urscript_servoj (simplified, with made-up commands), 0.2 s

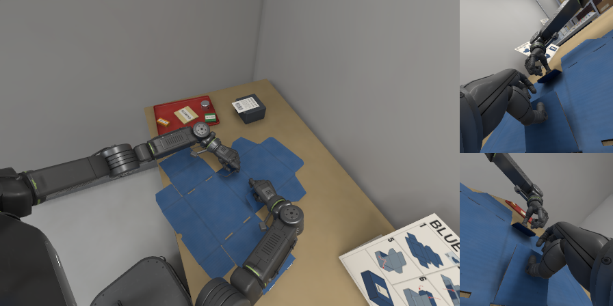R joints 56 10 -30 34 98 -69 -84, 653 -56 865, 8 50 -86, 23 83 51, 12, tips 15 22 91, 15 57 92, 5 36 63, -8 34 56, -18 33 50. L joints 57 10 -33 34 100 -68 -84, 653 51 866, 9 -50 -86, -23 83 -50, 12, tips 15 -22 92, 14 -57 91, 5 -36 63, -8 -34 56, -18 -33 50. Torso joints 708. Base. Camera 351 -241 1571, 40 42 -81, 75 -66 2
right: servoj([0.9797, 0.1776, -0.5278, 0.5902, 1.7135, -1.2122, -1.4706])
right: rq_move(217)
right: set_thumb([0.015, 0.022, 0.091])
right: set_index([0.015, 0.057, 0.092])
right: set_middle([0.005, 0.036, 0.063])
right: set_ring([-0.008, 0.034, 0.056])
right: set_little([-0.018, 0.033, 0.050])
left: servoj([0.9871, 0.1817, -0.5751, 0.5954, 1.7494, -1.1909, -1.4646])
left: rq_move(216)
left: set_thumb([0.015, -0.022, 0.092])
left: set_index([0.014, -0.057, 0.091])
left: set_middle([0.005, -0.036, 0.063])
left: set_ring([-0.008, -0.034, 0.056])
left: set_little([-0.018, -0.033, 0.050])
set_torso([0.708])
set_base([0.000, 0.000, 0.0000])

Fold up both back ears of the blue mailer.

right: servoj([1.0505, 0.0922, -0.4905, 0.3099, 1.7449, -1.2267, -1.6669])
right: rq_move(209)
right: set_thumb([0.014, 0.019, 0.092])
right: set_index([0.014, 0.056, 0.091])
left: servoj([1.0470, 0.0939, -0.5356, 0.3296, 1.7827, -1.2080, -1.6567])
left: rq_move(214)
left: set_thumb([0.014, -0.020, 0.092])
left: set_index([0.014, -0.057, 0.092])
set_base([0.000, 0.000, 0.0004])
